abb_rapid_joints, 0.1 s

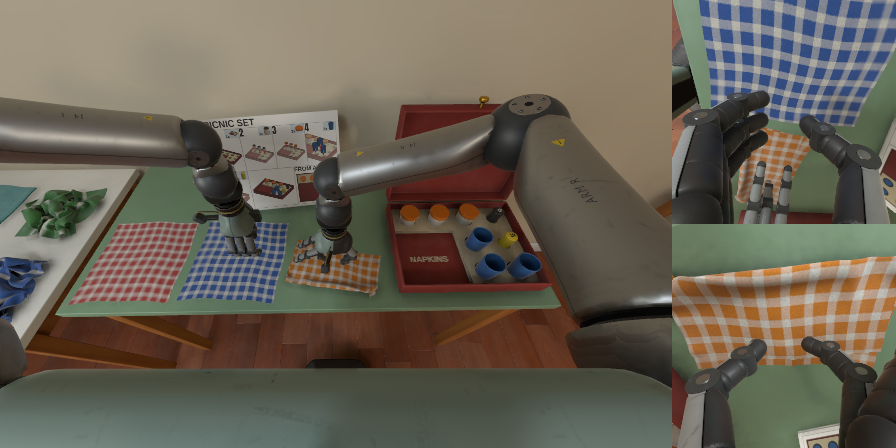R joints 92 8 -112 101 -68 -2 100, 443 5 53, 1 0 -100, 15 99 0, 34, tips 0 -26 145, 23 102 129, 0 25 146, -23 102 129. L joints 109 43 -125 116 -65 4 -20, 464 229 112, -1 0 -100, 100 0 -1, 30, tips 0 25 145, 23 -22 146, 0 -23 147, -23 -23 147. Torso joints 772. Base. Head 0 54. Camera 128 1 669, 58 0 -81, 0 -100 0
T_ROB_R: MoveAbsJ [92.3,8.5,-111.7,100.7,-68.4,-2.3,100.3], vmax, fine, tool0;
T_ROB_R: g_MoveTo 33.5;
T_ROB_R: Set_thumb [0.0,-26.3,145.0];
T_ROB_R: Set_index [23.0,102.2,129.1];
T_ROB_R: Set_middle [0.0,24.9,146.3];
T_ROB_R: Set_ring [-23.0,102.3,129.3];
T_ROB_L: MoveAbsJ [109.4,42.6,-124.5,116.2,-65.1,3.9,-19.6], vmax, fine, tool0;
T_ROB_L: g_MoveTo 30.0;
T_ROB_L: Set_thumb [0.0,24.6,144.7];
T_ROB_L: Set_index [23.0,-22.5,146.3];
T_ROB_L: Set_middle [0.0,-23.1,146.7];
T_ROB_L: Set_ring [-23.0,-23.0,146.8];
Set_torso [772.1];
Set_base [0.0,0.0,0.0];
Set_head [-0.1,54.3];

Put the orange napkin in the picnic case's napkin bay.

T_ROB_R: MoveAbsJ [90.5,8.1,-112.8,99.9,-67.3,-4.4,100.3], vmax, fine, tool0;
T_ROB_R: g_MoveTo 33.7;
T_ROB_R: Set_thumb [0.0,-26.5,144.9];
T_ROB_R: Set_index [23.0,102.5,128.9];
T_ROB_R: Set_middle [0.0,25.0,146.3];
T_ROB_R: Set_ring [-23.0,103.0,129.5];
T_ROB_L: g_MoveTo 30.7;
T_ROB_L: Set_thumb [0.0,24.7,144.6];
T_ROB_L: Set_index [23.0,-22.4,146.4];
T_ROB_L: Set_middle [0.0,-23.8,146.7];
T_ROB_L: Set_ring [-23.0,-22.6,146.7];
Set_base [-0.1,0.1,0.0];
